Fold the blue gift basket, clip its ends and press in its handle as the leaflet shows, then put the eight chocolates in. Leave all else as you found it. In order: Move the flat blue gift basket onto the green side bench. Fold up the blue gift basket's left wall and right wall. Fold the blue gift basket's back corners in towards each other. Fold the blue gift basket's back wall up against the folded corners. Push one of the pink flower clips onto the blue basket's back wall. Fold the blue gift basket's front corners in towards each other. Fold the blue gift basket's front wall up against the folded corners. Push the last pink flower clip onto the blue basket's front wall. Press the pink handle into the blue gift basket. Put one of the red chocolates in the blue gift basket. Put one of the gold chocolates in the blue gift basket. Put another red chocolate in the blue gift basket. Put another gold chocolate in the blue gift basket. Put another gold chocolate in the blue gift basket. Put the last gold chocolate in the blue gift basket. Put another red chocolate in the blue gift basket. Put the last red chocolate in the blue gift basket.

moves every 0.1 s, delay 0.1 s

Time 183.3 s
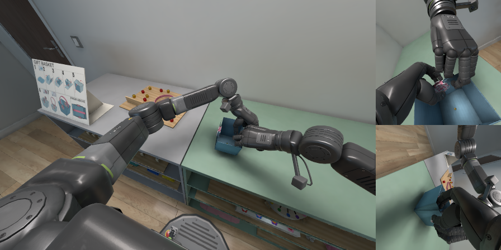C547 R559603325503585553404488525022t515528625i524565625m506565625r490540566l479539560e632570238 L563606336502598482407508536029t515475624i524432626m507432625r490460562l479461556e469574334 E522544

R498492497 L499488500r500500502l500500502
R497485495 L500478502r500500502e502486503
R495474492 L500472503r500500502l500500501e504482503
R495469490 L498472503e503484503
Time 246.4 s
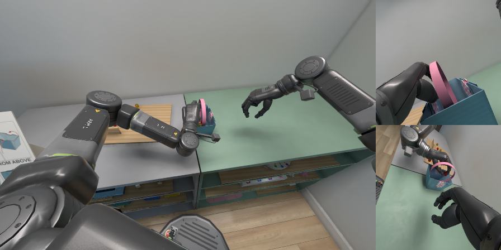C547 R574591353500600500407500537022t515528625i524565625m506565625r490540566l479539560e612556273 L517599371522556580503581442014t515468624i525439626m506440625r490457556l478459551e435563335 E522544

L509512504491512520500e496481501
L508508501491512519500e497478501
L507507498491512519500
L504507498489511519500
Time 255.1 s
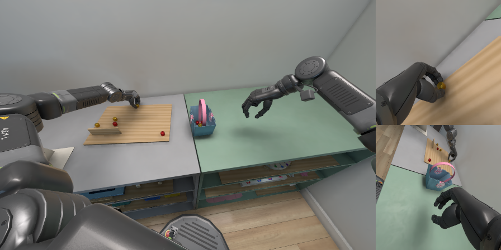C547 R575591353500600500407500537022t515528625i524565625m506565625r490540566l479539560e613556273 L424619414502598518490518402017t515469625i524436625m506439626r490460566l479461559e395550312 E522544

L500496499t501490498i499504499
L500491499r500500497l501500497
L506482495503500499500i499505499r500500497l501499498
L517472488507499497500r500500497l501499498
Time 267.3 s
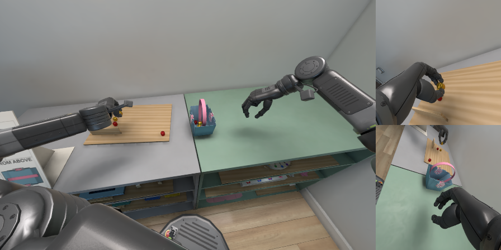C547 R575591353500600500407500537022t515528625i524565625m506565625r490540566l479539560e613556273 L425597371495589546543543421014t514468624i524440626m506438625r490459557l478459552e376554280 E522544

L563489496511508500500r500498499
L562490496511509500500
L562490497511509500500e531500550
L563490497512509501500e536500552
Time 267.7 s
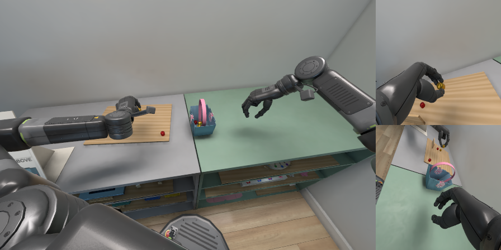C547 R575591353500600500407500537022t515528625i524565625m506565625r490540566l479539560e613556273 L449593370501581559534555424014t514468624i524440626m506439625r490457556l478458551e384553298 E522544

L562491496512508501500e542502551
L562493495511508501500e546507547
L562494496511508500500e551508543
L562495498511509500500e552508537
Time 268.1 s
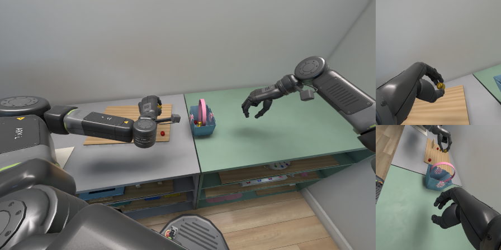C547 R575591353500600500407500537022t515528625i524565625m506565625r490540566l479539560e612556273 L475589368508570571525567430014t514468624i524440626m506439625r490457556l478458551e401554318 E522544

L563496498512509501500e555508533
L562499499511509501500e556510527
L561503501511508500500e555511522
L551510504509507500500e546512515
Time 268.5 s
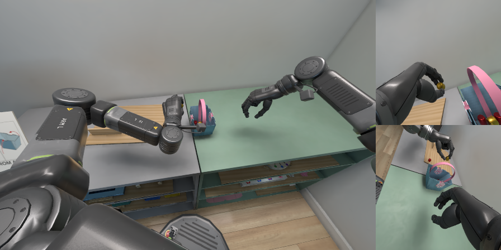C547 R574591353500600500407500537022t515528625i524565625m506565625r490540566l479539560e612556273 L497588368515560579518577438014t514468624i524440626m506439625r490457556l478458551e423558332 E522544

L534518506
L517525508500504504500
L508527508496508509500
L506525509494511515500e493492499
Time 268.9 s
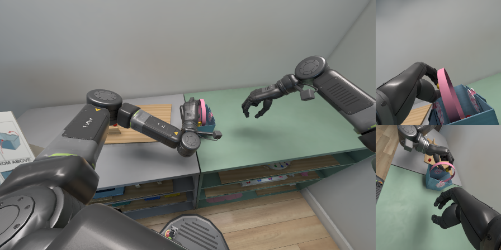C547 R574591353500600500407500537022t515528625i524565625m506565625r490540566l479539560e612556273 L515593370521552583513582445014t514468624i524440626m506439625r490457556l478458551e436563335 E522544

L507522508492512518500e493486500
L508517507492512519500e496482501
L509512504491512520500
L508507501491512520500
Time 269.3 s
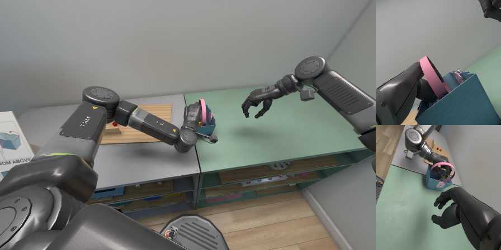C547 R574591353500600500407500537022t515528625i524565625m506565625r490540566l479539560e612556273 L519605374520565573483576437014t514468624i524440626m506439625r490457556l478458551e435559335 E522544

L506506498491512519500
L505508498488512514500
L506508502483511508500
L505508503480508502500e493484497
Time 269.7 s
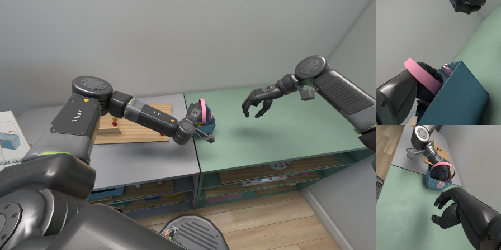C547 R574591353500600500407500537022t515528625i524565625m506565625r490540566l479539560e612556273 L522609373513578561454559434014t514468624i524440626m506439625r490457556l478458551e433551335 E522544

L504509502481504497500e495489498
L502508500486501496500t501494499i499504499m500502500
Lt500501500i500501500m500501500
L500499499498500499500i500499500m500499500
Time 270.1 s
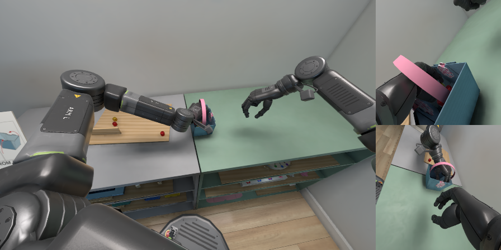C547 R574591353500600500407500537022t515528625i524565625m506565625r490540566l479539560e612557273 L524613374516590540449543425014t514468624i524440626m506439625r490457556l478458551e431547334 E522544

Lt500501500i500498500m500498500
Lt500501500i500497500m500497500
Lt500502500i500497500m500497500
Lt500503500i500497500m500497500
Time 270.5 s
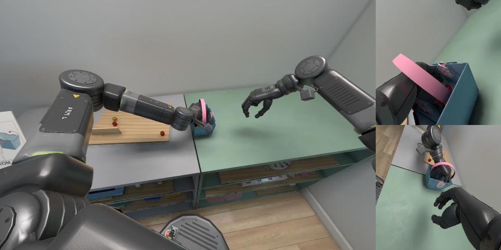C547 R574591353500600500407500537022t515528625i524565625m506565625r490540566l479539560e612556273 L524614374517591537450540424018t514470625i524438626m506437625r490457556l478458551e430547334 E522544

Lt501502500i500497500r500502502l500501502
Lm500499500r500501504l500501503
Lr500503504l501502506
Li499500499r500501506l500501504
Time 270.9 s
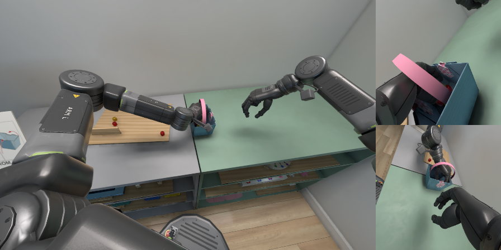C547 R574591353500600500407500537022t515528625i524565625m506565625r490540566l479539560e612556273 L523614374517591537450541424024t514473625i524434626m506434625r490458558l478459552e430547334 E522544

Lr500500504
Lr500500504l500500502
hold
Lr500500502
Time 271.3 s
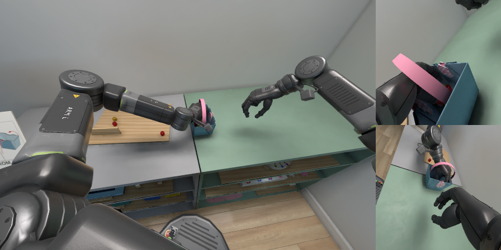C547 R574591353500600500407500537022t515528625i524565625m506565625r490540566l479539560e612556273 L523614374517591537450541424024t515473625i523434625m506434625r490460564l478460557e430547334 E522544

L500498498501500501500r500500502l500500502
L499494498507500502500
L498489498514500504500l501500501
L497488496519496503500
L495489495520492499500l501501501
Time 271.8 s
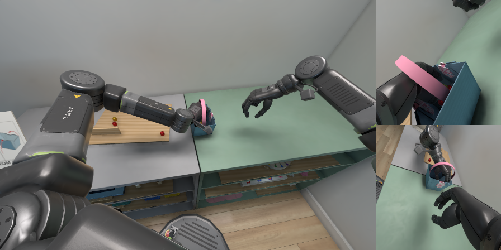C547 R574591353500600500407500537022t515528625i524565625m506565625r490540566l479539560e612556273 L523612374515588545449546428024t515473625i523434625m506434625r490460566l478460559e431547334 E522544

L495490496517489492500e509517503
L494490499513488486500e507517502
L493490499510488482500
L492490497509489480500
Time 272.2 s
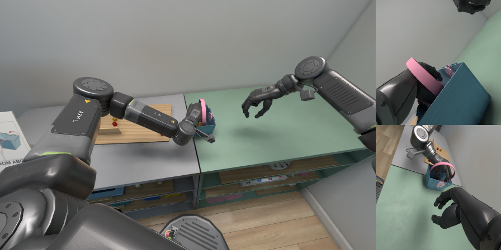C547 R574591353500600500407500537022t515528625i524565625m506565625r490540566l479539560e612556273 L521607374515573566463566435024t515473625i523434625m506434625r490460566l479461560e434554335 E522544

L491486494509489480500
L491482492508488480500
L492476490508487482500e509511501
L493472490507488484500e510505502
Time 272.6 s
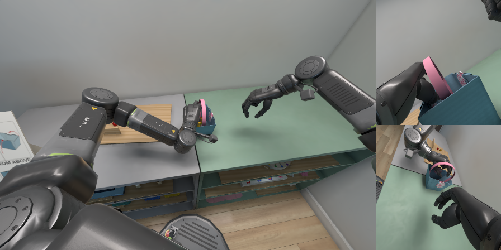C547 R574591353500600500407500537022t515528625i524565625m506565625r490540566l479539560e612556273 L518601373522560577494579439024t515473625i523434625m506434625r490460566l479461560e434562335 E522544

L491470490505492490500
L486474490501496496500t500503499i500497500m500497500
L469479494496494499500
L452487497491491499500t500502500e463487489
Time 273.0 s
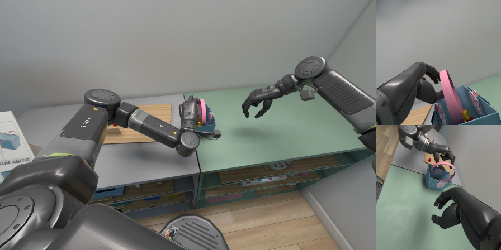C547 R574591353500600500407500537022t515528625i524565625m506565625r490540566l479539560e612556273 L513590369521552583514582445025t515473625i523433625m506433625r490460566l479461560e434562335 E522544

L442495501488488498500e456488484
L441499504487487498500e455492480
L443503506487487498500e457493478
L442505507488487498500e458493475
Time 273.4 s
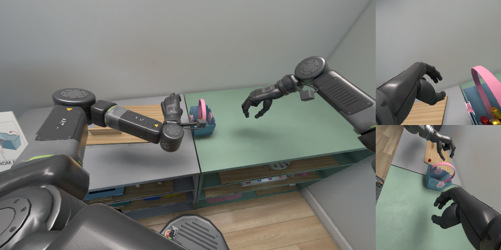C547 R574591353500600500407500537022t515528625i524565625m506565625r490540566l479539560e612556273 L492588370511564576524573436030t514475624i523431625m506431625r490460566l479461560e418558329 E522544

L443505508488487498500e458494472
L443505508488487498500e461495470
L443507508487487498500e466493470
L443508508488487498500
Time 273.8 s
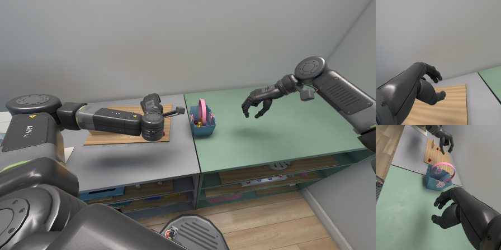C547 R574591353500600500407500537022t515528625i524565625m506565625r490540566l479539560e612556273 L472591373501574567537562430030t514475624i523431625m506431625r490460566l479461560e401555318 E522544

L444509508488487498500
L443511509488487498500
L444511509488488498500
L444513509488487498500
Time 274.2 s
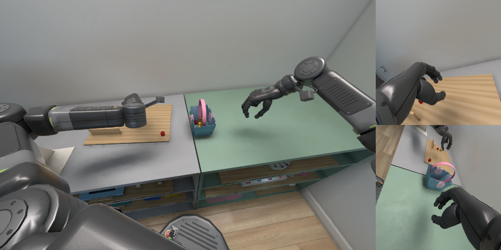C547 R575591353500600500407500537022t515528625i524565625m506565625r490540566l479539560e613557273 L445596377492586550553546429030t514475624i523431625m506431625r490460566l479461560e390554307 E522544

L445515509488487498500
L446516509487487498500
L450515508487488498500
L455512508488488498500
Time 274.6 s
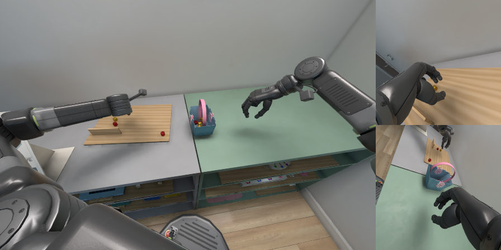C547 R575591353500600500407500537022t515528625i524565625m506565625r490540566l479539560e613557273 L422603381487594532566532432030t514475624i523431625m506431625r490460566l479461560e384553299 E522544

L458511508488487499500
L462509507489488499500
L476506504493492499500
L491501500
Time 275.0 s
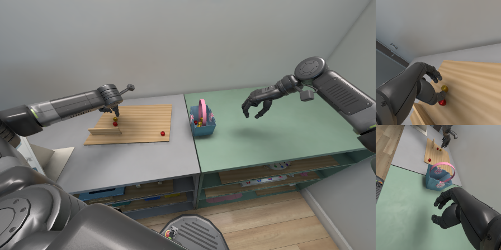C547 R575591353500600500407500537022t515528625i524565625m506565625r490540566l479539560e613557273 L406608384486598515577520440029t514475624i523431625m506431625r490460566l479461560e385553299 E522544

hold
hold
hold
hold
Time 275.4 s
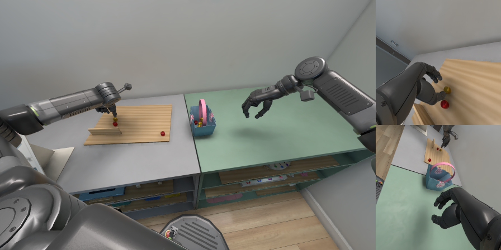C547 R575591353500600500407500537022t515528625i524565625m506565625r490540566l479539560e613557273 L402609384486599510580517442029t514475624i523431625m506431625r490460566l479461560e385553300 E522544

L498511500
L496523500
L497524499
L499516498t501496500i500502500m500502500
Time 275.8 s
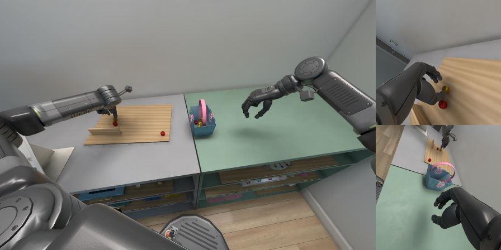C547 R575591353500600500407500537022t515528625i524565625m506565625r490540566l479539560e613557273 L401614385486598510580517442029t514475624i523431625m506431625r490460566l479461560e385554300 E522544

L501508499t501494500i500504500m500504500
L501504499m500504500
Lt500495500i500504500m500504500
Lt500496500i500504500m500504500
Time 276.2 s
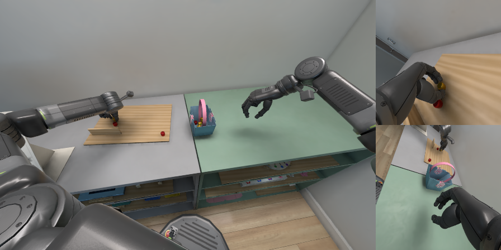C547 R575591353500600500407500537022t515528625i524565625m506565625r490540566l479539560e613557273 L401619385486598510580517442023t515471625i523433625m506433625r490460566l479461560e386555301 E522544

Lt500496500i500504500m500504500
Lt500501500i500499500m500505500
Lt500496499i500501500m500501500r500500499l500500499
Lt501491497i500503499m500502498r500500497l500500498
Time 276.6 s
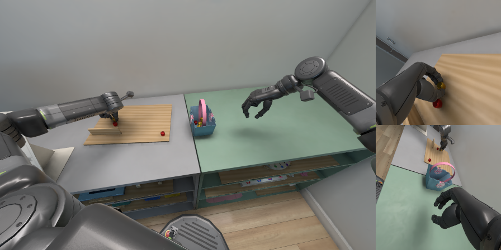C547 R575591353500600500407500537022t515528625i524565625m506565625r490540566l479539560e613557273 L401619385486598510580517442017t515469625i524436625m506437626r490460566l479461560e386555301 E522544

Lt501490497l501500497
Lt500493498r500500497
Lt500493498i499504499m500503499r500500497l501500497
L501498498m500504499r500500497
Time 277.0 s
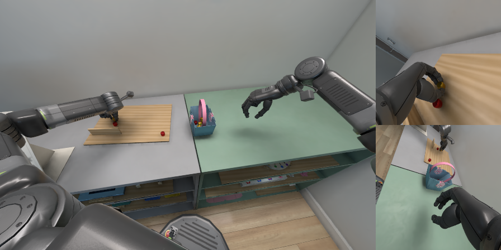C547 R575591353500600500407500537022t515528625i524565625m506565625r490540566l479539560e613557273 L401619385486598510580517442016t515467624i524436625m506437625r490460564l479461557e386555301 E522544

Lr500500497l500500498
Lr500500497l500500498
Lt501492498l500500498
Lr500499497l500499498
hold
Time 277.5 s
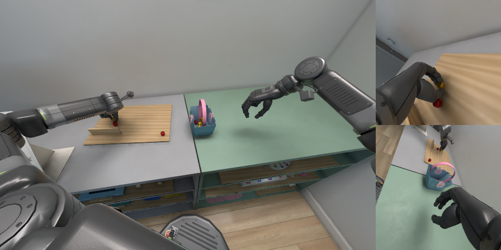C547 R575591353500600500407500537022t515528625i524565625m506565625r490540566l479539560e613557273 L401619384486598510580517442015t515467624i524436625m506437625r490460560l479461554e386555301 E522544

L500495499i499505499l500499499
L500491499t501491498r499499499l500499499
L508482497502503501500t501491497m500505498
L521472494507507502500t501490497l500499499
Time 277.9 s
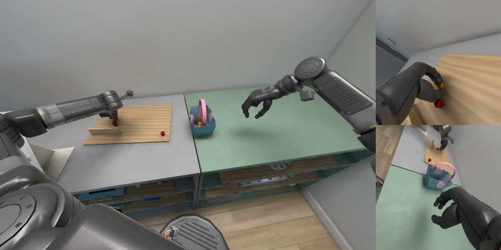C547 R575591353500600500407500537022t515528625i524565625m506565625r490540566l479539560e613557273 L401617384486598510580518442015t515467624i524436625m506437625r490459557l479460552e385555300 E522544

L534467491511511502500r500499499l500499499
L545468489513513502500i499506498
L552472489513513502500t501490497r500498499
L556476489512513502500
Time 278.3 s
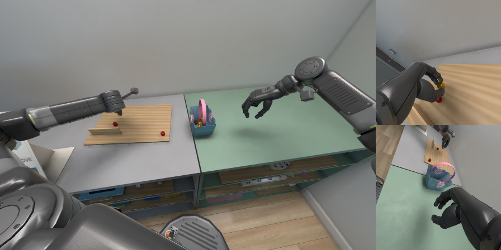C547 R575591353500600500407500537022t515528625i524565625m506565625r490540566l479539560e613557273 L416605382486595527569529434015t515467624i524437625m506437625r490458556l478458551e383554297 E522544

L557480489512512502500
L558482489512513502500
L558484489512513502500
L558485489513513502500e518502525
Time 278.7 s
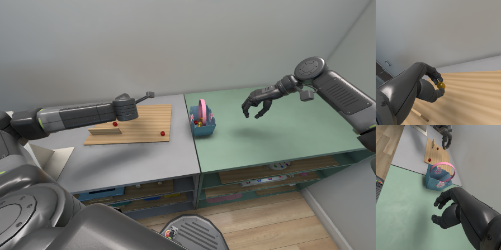C547 R575591353500600500407500537022t515528625i524565625m506565625r490540566l479539560e613557273 L438597378490589545556543429015t515467624i524437625m506437625r490457556l478458551e386555302 E522544

L558487488513513502500
L558488489513512502500
L558490489512512502500
L559491490512513502500e535508531
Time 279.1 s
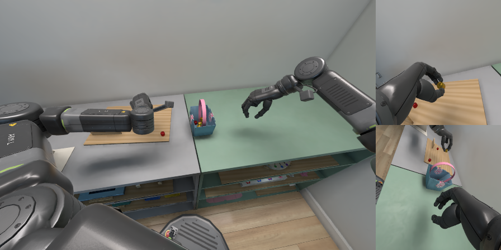C547 R575591353500600500407500537022t515528625i524565625m506565625r490540566l479539560e612557273 L462592374497579562542557429015t515467624i524437625m506437625r490457556l478458551e395557313 E522544

L559492490512513502500e537508530
L560492490513513502500e540508529
L558494491512513503500e541510525
L558495492512513503500e542509522
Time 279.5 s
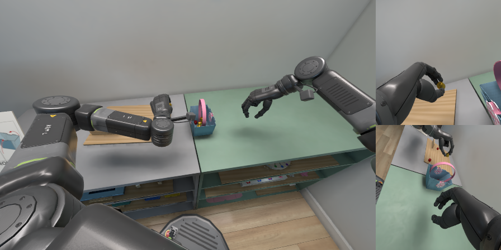C547 R574591353500600500407500537022t515528625i524565625m506565625r490540566l479539560e612557273 L486588370507567574528570434015t515467624i524437625m506437625r490457556l478458551e410560325 E522544

L559499494513513502500e544511519
L558502497513513502500e543510516
L548510500510510501500e537511511
L532518504505506501500e526512506
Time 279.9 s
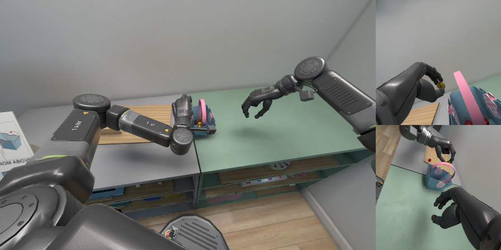C547 R574591353500600500407500537022t515528625i524565625m506565625r490540566l479539560e612556273 L510589369519554582515581443015t515467624i524437625m506437625r490457556l478458551e428564333 E522544

L516524507500504503500e512509502
L509528508496508509500e499502500
L507526509493511515500
L507522509492512518500
